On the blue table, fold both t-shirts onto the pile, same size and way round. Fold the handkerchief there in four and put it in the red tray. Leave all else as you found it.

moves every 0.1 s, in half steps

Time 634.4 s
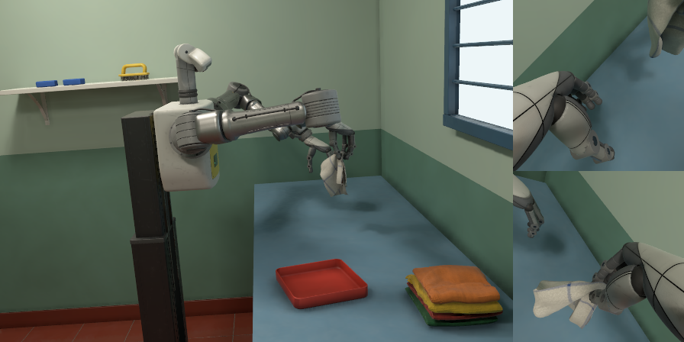C513 R572597709500600500588500548000t518545633i525560635m507561634r488556631e542540607 L561623770500600500404500528073t511494634i525405636m507405635r489404631e474542832

R490498531500530498500t500506498 L506516534500484500500
R490498531500530498500t500506498 L506518532502484500500
R490498531500530500500t500506498 L508518533502484500500
R492498532500530500500t500506498e502492562 L508518529500484498500
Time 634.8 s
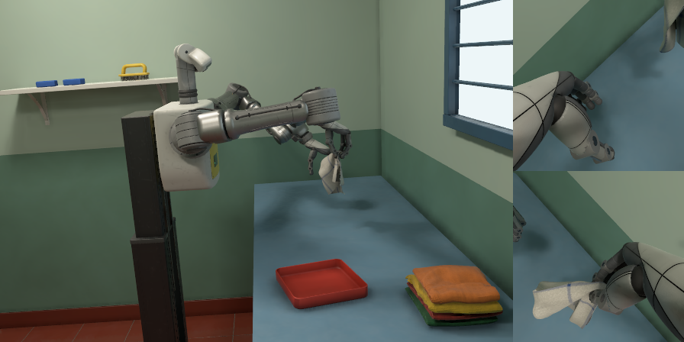C513 R571597716500600500596500527000t518545633i525560635m507561634r488556631e544540619 L563627778499600500401499517073t511494634i525405636m507405635r489404631e473544833

R490498531500526498500t500506498 L509518525500484498500e508508498
R490498527500524498500t500506498 L507514520500486500500
R493498520500518500500t500506498 L505510516502490500500
R495498514500512500500t500506498 L503508510502494500500
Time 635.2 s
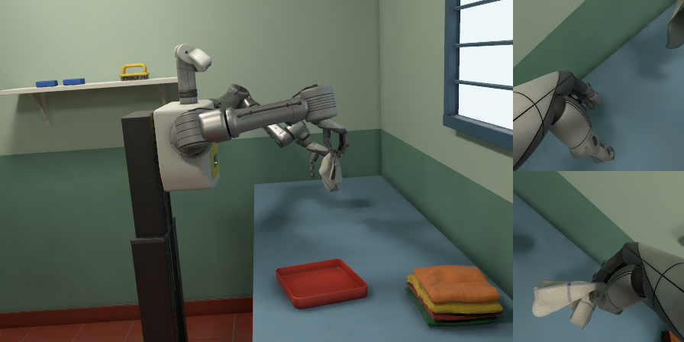C513 R570597722500600500599500510000t518545633i525560635m507561634r488556631e543539629 L565631783499600500400499507073t511494634i525405636m507405635r489404631e473545833

R496498506500508500500t500506498m500498500 L502502504500496498500
Rt500506498
Rt500506498
Rt500506498m500497499
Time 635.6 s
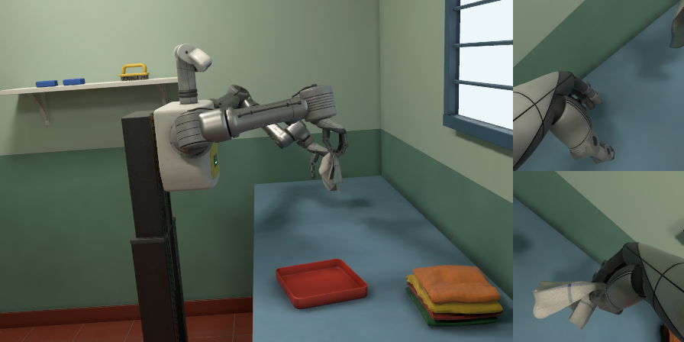C513 R569597723500600500600500506000t518545633i525560635m507560635r488556631e543539632 L566632784500600500400500505073t511494634i525405636m507405635r489404631e473545833

Rt500506498
Rt500506498
Rt500506498
Rt500506498
